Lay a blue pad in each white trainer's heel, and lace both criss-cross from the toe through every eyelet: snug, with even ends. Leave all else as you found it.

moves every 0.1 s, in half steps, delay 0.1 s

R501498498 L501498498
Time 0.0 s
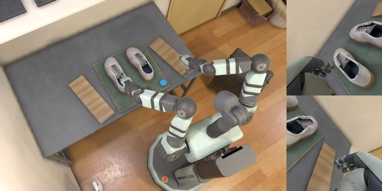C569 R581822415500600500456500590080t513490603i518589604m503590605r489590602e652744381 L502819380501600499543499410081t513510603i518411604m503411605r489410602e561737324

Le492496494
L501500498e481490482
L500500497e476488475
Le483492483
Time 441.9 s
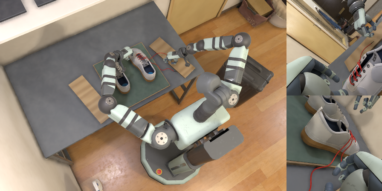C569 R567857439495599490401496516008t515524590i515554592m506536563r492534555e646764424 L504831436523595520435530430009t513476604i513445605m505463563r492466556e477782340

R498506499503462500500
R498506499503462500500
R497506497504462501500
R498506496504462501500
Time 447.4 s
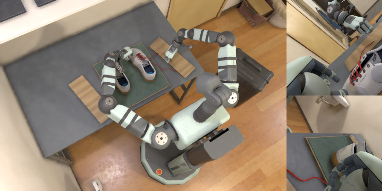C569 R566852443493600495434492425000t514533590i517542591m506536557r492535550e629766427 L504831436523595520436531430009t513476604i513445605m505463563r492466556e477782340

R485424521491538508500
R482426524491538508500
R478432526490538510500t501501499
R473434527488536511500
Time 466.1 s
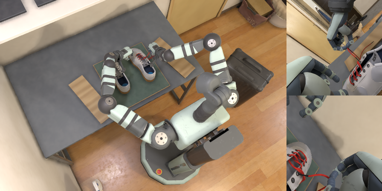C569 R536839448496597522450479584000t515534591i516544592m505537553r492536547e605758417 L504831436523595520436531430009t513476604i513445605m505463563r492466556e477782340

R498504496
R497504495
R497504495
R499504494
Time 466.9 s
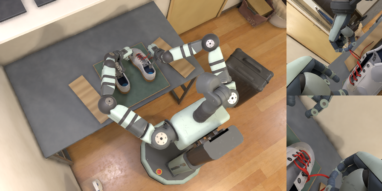C569 R535840447496597522450479584000t515534591i516544592m505537553r492536547e604760417 L504831436523595520435531430009t513476604i513445605m505463563r492466556e477782340

R501498498
hold
R502502501497496503500
R502506504496492505500
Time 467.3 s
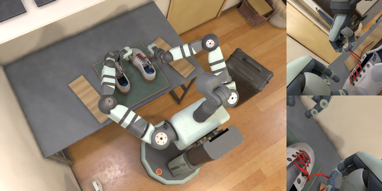C569 R534840447496597522450479584000t515534591i516544592m505537553r492536547e604760417 L504831436523595520435531430009t513476604i513445605m505463563r492466556e477782340

R504512508495484509500
R502516510493478512500
R503518513491474514500
R503518513490474515500
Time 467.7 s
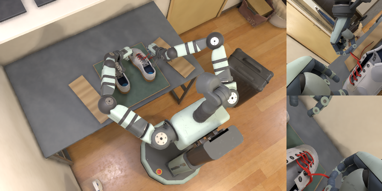C569 R534843449487598517442479578000t515534591i516544592m505537553r492536547e611762422 L504831436523595520436531430009t513476604i513445605m505463563r492466556e477782340

R500516510490472518500
R499514507490470518500
R499510507490468518500
R498510506492470516500
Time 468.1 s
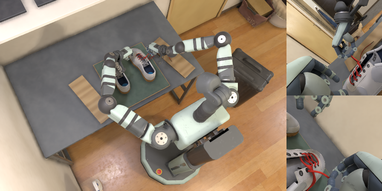C569 R533847451473596506430476567000t515534591i516544592m505537553r492536547e624769427 L504831436523595520436531430009t513476604i513445605m505463563r492466556e477782340

R497510503491474514500
R496508499494482511500
R495506493496490507500
R493504489
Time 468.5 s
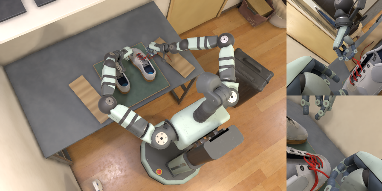C569 R532848451464593496422472556000t515534591i516544592m505537553r492536547e631775430 L504831436523595520435531430009t513476604i513445605m505463563r492466556e477782340

R496504486497502500500
R497502487494508501500
R500500490487518503500
R505500491485526503500
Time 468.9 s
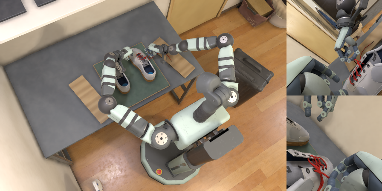C569 R531849449463593495424473559000t515534591i516544592m505537553r492536547e630776430 L504831436523595520435531430009t513476604i513445605m505463563r492466556e477782340

R508500491486528501500
R509500492488528498500
R506500492493524496500
R505500494495516496500
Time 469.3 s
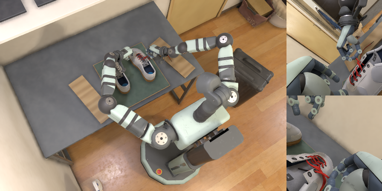C569 R533850448462592493437480575000t515534591i516544592m505537553r492536547e629775430 L504831436523595520435531430009t513476604i513445605m505463563r492466556e477782340

hold
hold
R501498498500500500500
hold
Rt501508496
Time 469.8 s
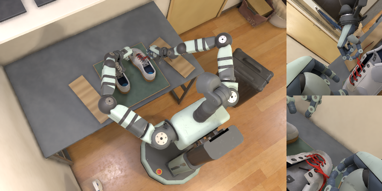C569 R533850447462592493441482579000t515534591i516544592m505537553r492536547e627774430 L504831436523595520435531430009t513476604i513445605m505463563r492466556e477782340

Rt500504497i500497498m500500502r500500501
Rt500497498i499505499m500499506r500499504
Rt500492499i499510500m500500506
Rt500491500i499510500m500500505r500499505
Rm500500502r500499505
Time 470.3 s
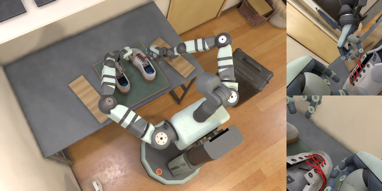C569 R533850447462592493441482579001t515530590i515550591m505537558r492535551e627774430 L504831436523595520435531430009t513476604i513445605m505463563r492466556e477782340

Rm500500502
Rm500500503
R503496500
R504490498
R506480499
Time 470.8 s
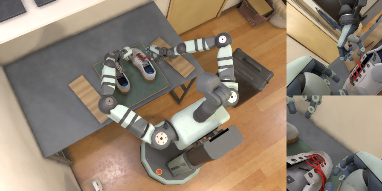C569 R533850447462592493441482579008t514525590i515554591m505537562r492534555e627774429 L504831436523595520435531430009t513476604i513445605m505463563r492466556e477782340

R504470498e507492498
R502464494501502496500
R488462483506504487500
R472456471509506476500
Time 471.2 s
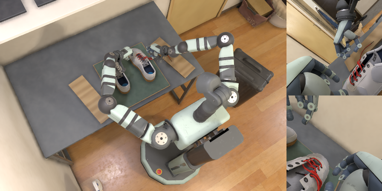C569 R534845447463593493441482579008t514525590i515554591m505537562r492534555e629771429 L504831436523595520435531430009t513476604i513445605m505463563r492466556e477782340

R461452463511510471500
R461452460514510470500
R470462467512508476500
R483474480507506482500
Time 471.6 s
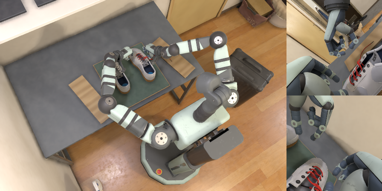C569 R527836441481598502443487581008t514525590i515554591m505537562r492534555e612760420 L504831436523595520436531430009t513476604i513445605m505463563r492466556e477782340

R494488492
R500496497
hold
hold
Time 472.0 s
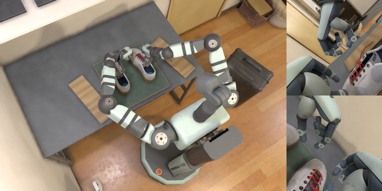C569 R525833438489599505444489582008t514525590i515554591m505537562r492534555e605756415 L504831436523595520436531430009t513476604i513445605m505463563r492466556e477782340

hold
Rt500498504i499503505
Rt500488511i497514512
Rt500478514i498527513
Rt500470509i499527507
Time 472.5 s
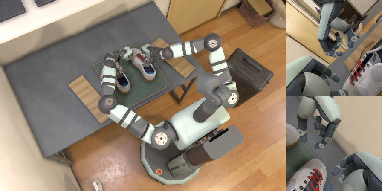C569 R525833438489599505444489582013t514522595i514559598m505537562r492534555e605756415 L504831436523595520435531430009t513476604i513445605m505463563r492466556e477782340

Rt499475502i501520500
hold
Rt498494499
hold
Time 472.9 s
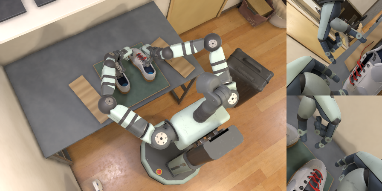C569 R525833438489599505444489582058t514492604i513588604m505537562r492534555e605756415 L504831436523595520436531430009t513476604i513445605m505463563r492466556e477782340

hold
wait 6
R501500498501500498500t500507501i499492501
R501502498503500497500t500510501i499489501
R501504498504502493500t500512501i500487501
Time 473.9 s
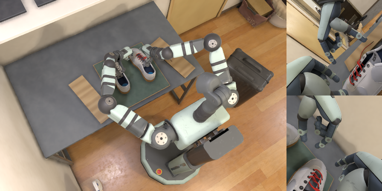C569 R525833438490599506444489582054t512493604i512584605m505537562r492534555e604756415 L504831436523595520435531430009t513476604i513445605m505463563r492466556e477782340

R501508498505504491500t500512500i500489500
R500512497505504488500t500511500i500489500
R501516498507504485500t500512500i500489500
R501516498507504485500t500512500i500489500
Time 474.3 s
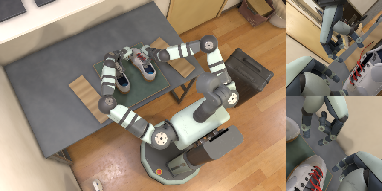C569 R525835438496600508445491583035t512506604i512571605m505537562r492534555e600757413 L504831436523595520436531430009t513476604i513445605m505463563r492466556e477782340

R500516497506504487500t500510500i500489500
R500514497505504488500t500508500i500489500
R501514498504502493500t500509500i500495500
R504512498t500508500i500495500
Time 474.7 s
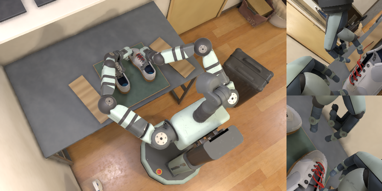C569 R524839438507599513446493584015t512519605i512557605m505537562r492534555e593758409 L504831436523595520436531430009t513476604i513445605m505463563r492466556e477782340

R503510500t500504500i500496500
R503508500500500500500t500500499i500499500
R503506500t501505499i501495499m500500499
R503506500t500501500i500499500m500500501
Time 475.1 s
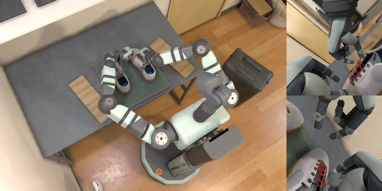C569 R525841438508599513446493584008t513524604i513553605m505537562r492534555e591759409 L504831436523595520435531430009t513476604i513445605m505463563r492466556e477782340

R503506500t500501500i500498500m500499500
R503504500t500505499i500494499m500500499r500500499
R503504497t500500501i500501500m499500500r500500501
Rt500499500m500500501
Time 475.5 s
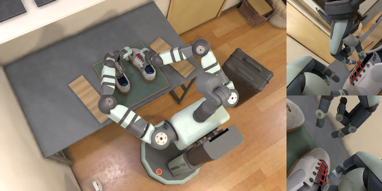C569 R525842438508599513446493584002t513528604i513549605m505536562r492534555e591760409 L504831436523595520436531430009t513476604i513445605m505463563r492466556e477782340

Rm500500501r500500501
R503498500t500499500
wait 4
R504498501
hold
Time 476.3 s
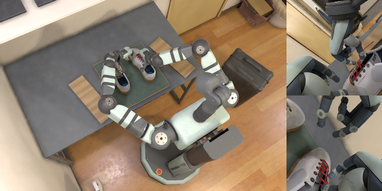C569 R525843438508599513446493584005t513526604i513552605m505537563r492534556e591760409 L504831436523595520436531430009t513476604i513445605m505463563r492466556e477782340

hold
hold
R501500496504500495500t500502500i500498500
R501502493506498489500t500504499i500497499r500500499
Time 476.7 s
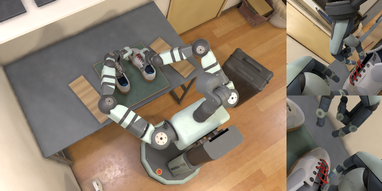C569 R525843439508599513446493584005t513526604i513552605m505537563r492534556e591760410 L504831436523595520436531430009t513476604i513445605m505463563r492466556e477782340

R500506490511496480500t500501500i499500500
R499508489516494474500i500501500
R500512487519494471500t500504499i500497499m500500499
R500512487519492471500t501509497i502492497m500500497r500500498e451526462
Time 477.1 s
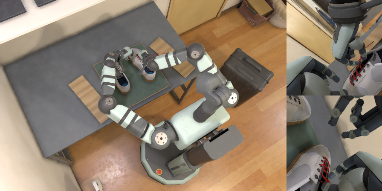C569 R525844437522595523443494582003t513528604i513551605m505537563r492534555e584761404 L504831436523595520435531430009t513476604i513445605m505463563r492466556e477782340

R502514491513494477500t500500501i500499501m501500500r500500501
R504516498509496486500t500499500i500502501m500500501r500500501
R503514505505498494500t500503500i500498500m500500499r500500499
R504510508t500499500i500501500m499500501r500500501
